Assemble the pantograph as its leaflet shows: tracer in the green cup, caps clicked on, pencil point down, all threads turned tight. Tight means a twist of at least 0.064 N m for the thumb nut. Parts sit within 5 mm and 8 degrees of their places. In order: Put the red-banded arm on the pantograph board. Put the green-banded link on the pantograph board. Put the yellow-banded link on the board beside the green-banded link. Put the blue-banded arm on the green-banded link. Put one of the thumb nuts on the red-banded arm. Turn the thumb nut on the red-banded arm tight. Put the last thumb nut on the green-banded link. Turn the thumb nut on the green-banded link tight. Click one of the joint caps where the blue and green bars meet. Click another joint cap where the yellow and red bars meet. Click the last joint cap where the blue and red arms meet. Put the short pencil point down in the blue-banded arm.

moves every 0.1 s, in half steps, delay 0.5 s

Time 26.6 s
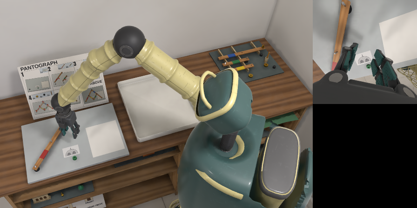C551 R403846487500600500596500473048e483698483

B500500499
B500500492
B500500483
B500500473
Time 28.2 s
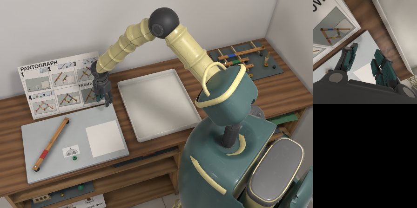C551 R448846546500600500580500440048e521697513

B500500423
B500500427
B500500432
B500500437
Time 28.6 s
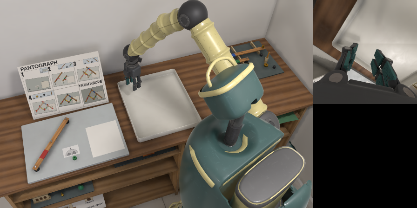C551 R487846573500600500563500422048e550697524

B500500442
B500500449
R497500500 B500500457
B500500465
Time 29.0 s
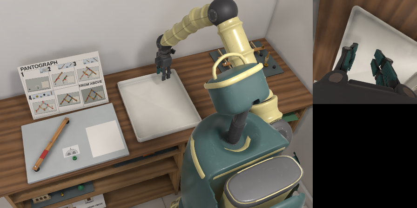C551 R528846589500600500544500410048e578697528

B500500474
R497498500 B500500484
R494498499500498500500 B500500493
hold
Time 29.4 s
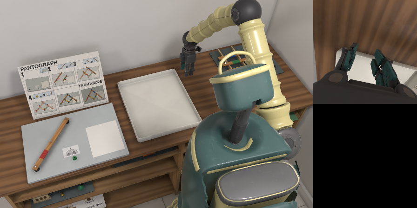C551 R559846595500600500529500404048e598697526

hold
hold
R512500506
R527502515
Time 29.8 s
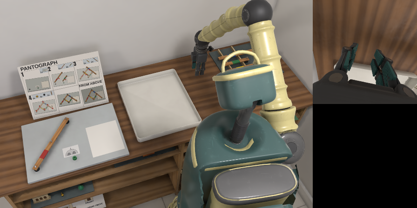C551 R569845596500600500524500403048e605697525

R549504528500498500500
R569506540500496500500
R585506548500496500500
R591506551500496500500e569520527
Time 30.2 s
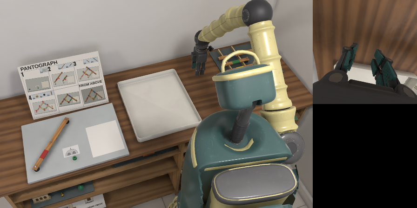C551 R570846596500600500525500403048e605698525

R592508553e571524526
R593508554502498499500e566526522
R593508552502496499500e562526521
R592506550500496500500
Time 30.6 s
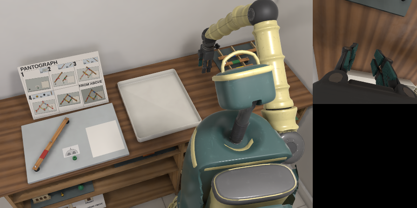C551 R584847605500600500527500404048e615700529

R592506550500496500500
R589508550502496499500
R574508543
R560506535502498499500
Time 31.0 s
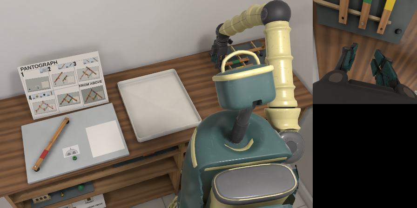C551 R604849616500600500529500404048e630706535

R541506524e530522509
R528506516e523516507
R517508509e509512505
R507508502
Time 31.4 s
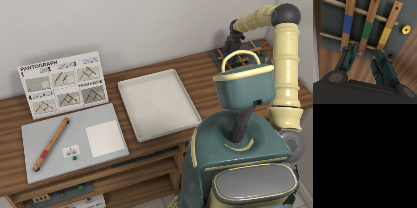C551 R623850627500600500532500405048e642713539

R500504500
hold
hold
R500510500
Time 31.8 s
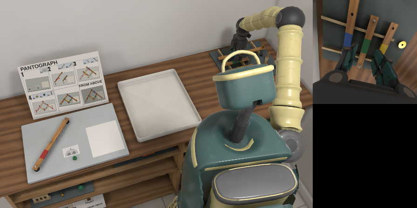C551 R631852631500600500533500405048e647717540

R498520501500498500500
R498534501
R498540501
R500538500
R500526500
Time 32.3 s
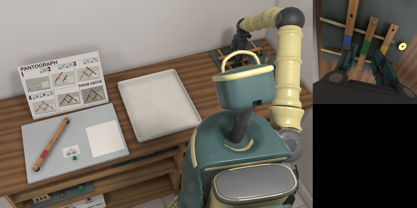C551 R631853631500600500533500405048e647718541

R499516498
R499510498
hold
hold
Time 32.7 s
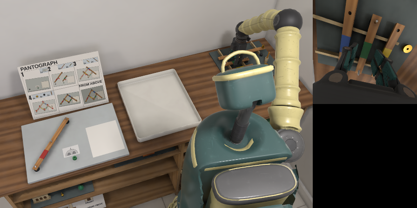C551 R631861632500600500533500406048e646723544

R500498500500500500462
hold
hold
hold
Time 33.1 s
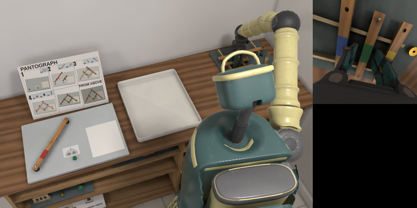C551 R631864632500600500533500406048e646725544

hold
hold
hold
hold
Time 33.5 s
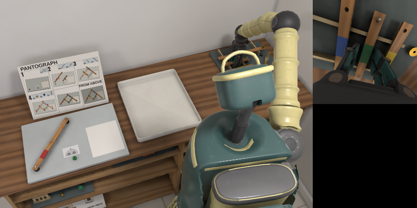C551 R631864632500600500533500406021e646725544

R499486498
R499468498
R492444493
R479430483
R454434467e484442469
R431450450
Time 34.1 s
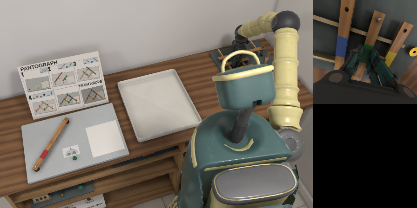C551 R631863632500600500533500406021e646724544

R419470441499498498500
R415486437
R414494435498498501500
R414492438498498501500e454468477
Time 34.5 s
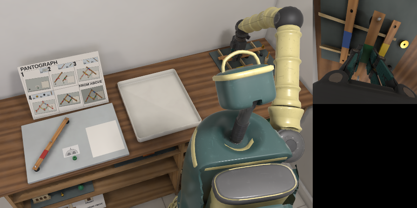C551 R626850628500600501533501406021e644713539

R414492435498496501500e453470478
R412494436e448472475
R411494435e445474475
R414492435500498500500e444476473
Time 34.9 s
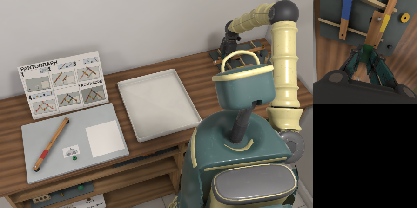C551 R610846616501600501534500406021e635705534

R415492437
R416494438498498501500
R424494445
R438496452498498501500
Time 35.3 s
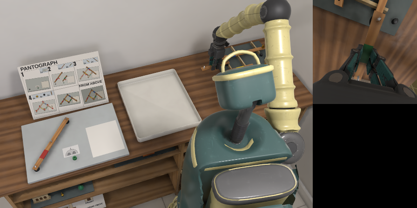C551 R588845600500600500536500407021e620696527

R453496466500498500500
R466498476
R478498484
R488498491e503498500
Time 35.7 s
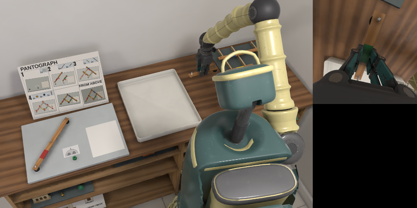C551 R572843588500600500537500407021e610693522

R496498495e508500504
Re504500502
hold
hold
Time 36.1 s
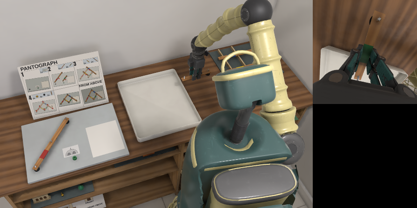C551 R563843581500600500538500408021e601690517

R497500500 B500500502
B500500509
B500500520
B500500532
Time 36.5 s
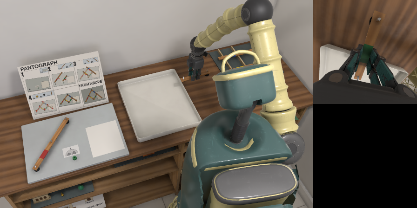C551 R562843580500600500538500408021e601690517

R497500500 B500500542
B500500551
R497498500500498500500 B500500559
B500500566
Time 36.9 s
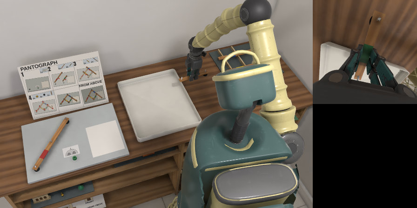C551 R558843580500600500540500408021e600690518

R499500498 B500500571
R499500498 B500500575
B500500577
R499498498 B500500578
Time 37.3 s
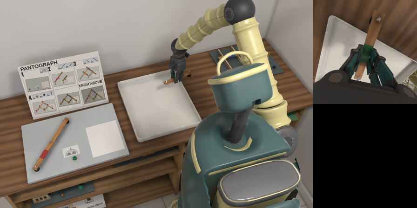C551 R533843575500600500552500415021e585690519

B500500576
B500500574
B500500570
B500500564
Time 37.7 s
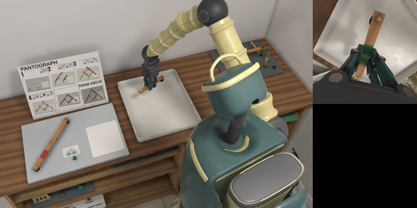C551 R491843558500600500572500431021e553690517

B500500556
R501500502 B500500548
B500500539
R501500502 B500500529
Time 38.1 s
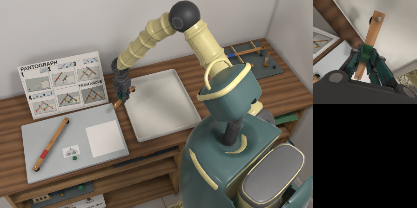C551 R461843537500600500585500447021e533690510

R503498500 B500500518
R504498502 B500500508
hold
R501500502
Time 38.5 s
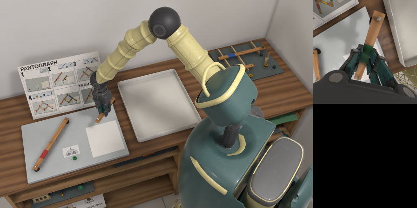C551 R441843516500600500592500462021e515690500

hold
hold
hold
R495502486
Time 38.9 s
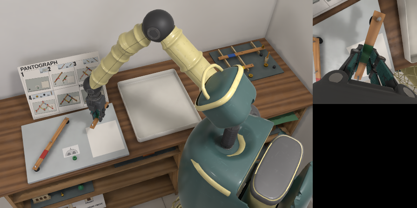C551 R436843510500600500594500466021e509690497

R488504469
R477508442
R469510421500498500500
R465516406
R462520403e466520443
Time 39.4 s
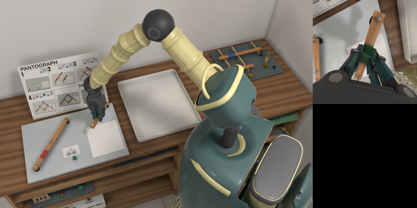C551 R436843510500600500594500466021e509690496

R467526412e466524453
R473530430498498501500e471526472
R480530452e478526497
R489528473e482524504
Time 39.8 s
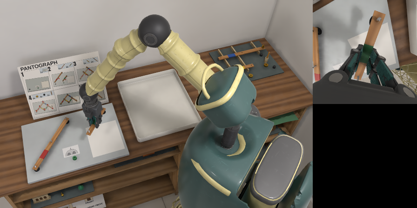C551 R430845496500600500594500467021e502692485

R493522485e488516501
R497514492e492510499
R499506496e496504498
Re499500498
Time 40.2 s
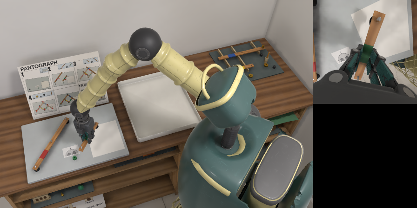C551 R423851478500600500595500468021e496698478

hold
hold
R501500502
hold
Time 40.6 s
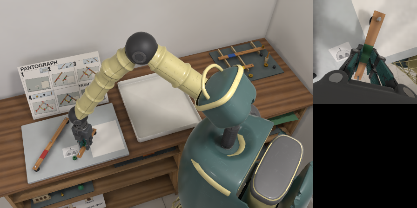C551 R422855475500600500595500468021e494701478

hold
hold
hold
R492502503
R481504508
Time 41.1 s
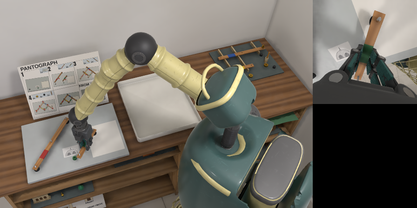C551 R422855475500600500595500468021e494701478

R467508510
R461512512e484528522
R469514509e486528531
R479514506e490522523
R491512502e493516511
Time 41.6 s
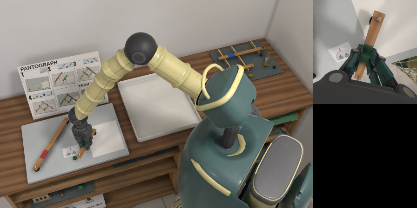C551 R421856476500600500595500468021e493702478

R497508500
R500504500
hold
hold
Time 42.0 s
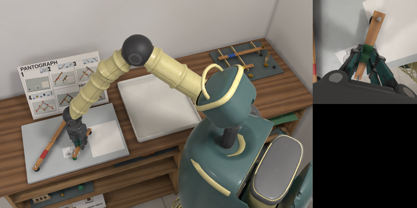C551 R414859478500600499595500468021e489708483

hold
R500504500
R500508500
R500510500
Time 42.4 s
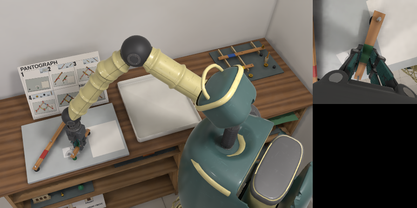C551 R413860478500600500595500468021e489709484

R500510500
R500510500
R500506500
R500502500
hold
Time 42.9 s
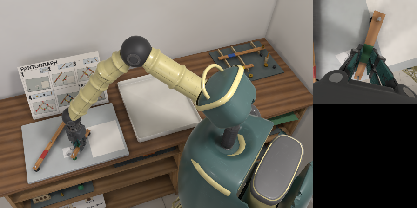C551 R413862478500600500595500468021e488710483

hold
R500502500500500500519
hold
R500500500
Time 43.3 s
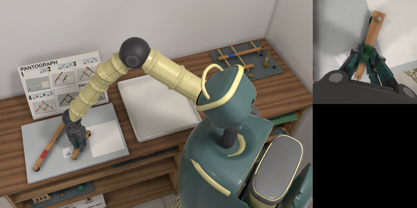C551 R413863478500600500595500468021e488711483

hold
R500492497500500500508
R500478497
R504460502500498500500
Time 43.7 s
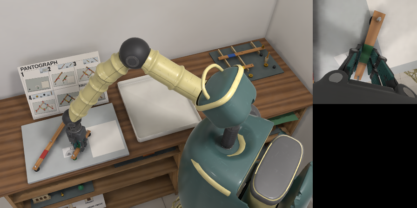C551 R413864478500600500595500468040e487711483

R515444509500494500500
R532444518500484500500e541452526
R552458531500474500500e544456544
R566476540502466499500e546462553
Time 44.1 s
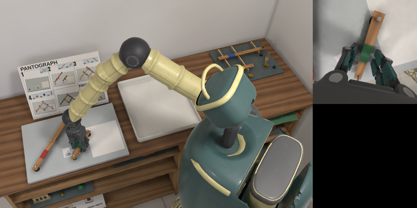C551 R413862478500600500595500468048e488710483

R573488542500464497500e546470556
R573492542499464498500e546474556
R574494543500464500500e546476556
R576494545502462499500
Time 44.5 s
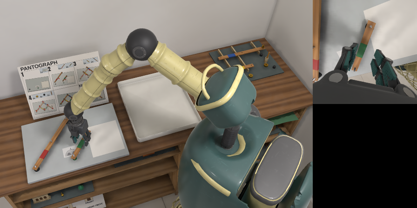C551 R420850482499600500598501479048e497700488

R576494545500462497500
R574494543499464498500
R572494543500464500500e556484555
R572494543502464499500e556488553
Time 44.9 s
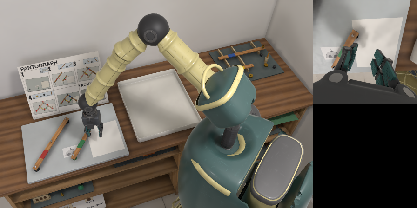C551 R434849490500600500600500504048e504695497

R569494540500466497500
R560494535500470497500
R549496528502474499500
R539498521500480500500
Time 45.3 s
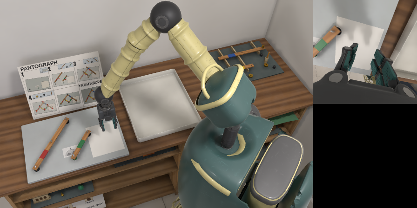C551 R453847501499600500594501535048e519689512

R527496515500486500500
R517498512502492499500
R509498505502496499500
R506500501
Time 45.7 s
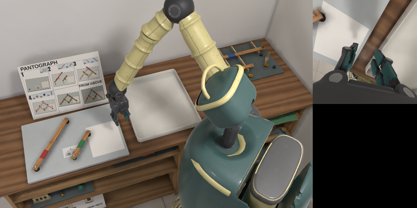C551 R466846509500600500583500556048e530687521

hold
hold
hold
hold
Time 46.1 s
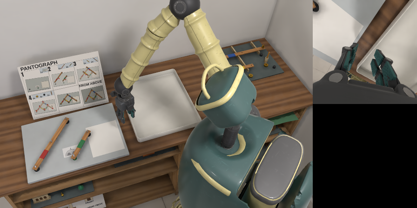C551 R470846512500600501578500562048e534686523

hold
B500500497
B500500487
B500500472
R502498503 B500500458
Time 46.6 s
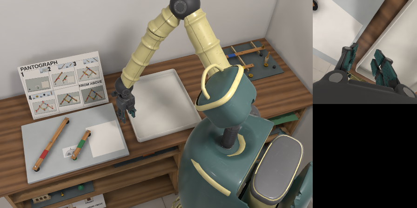C551 R471846512500600501578500563048e534686523

B500500447
R503500500 B500500437
R502500499 B500500431
B500500429
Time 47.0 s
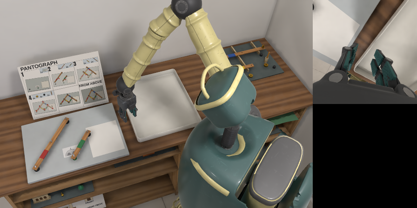C551 R475846516500600501581499559048e539686525

B500500430
R500500500 B500500435
B500500442
B500500452
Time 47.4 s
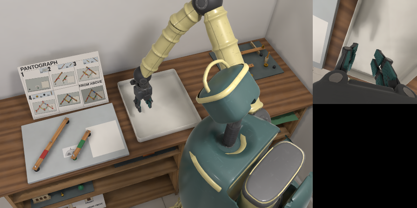C551 R495846532500600501589500546048e556686529

B500500465
R496500498 B500500480
hold
R496500498
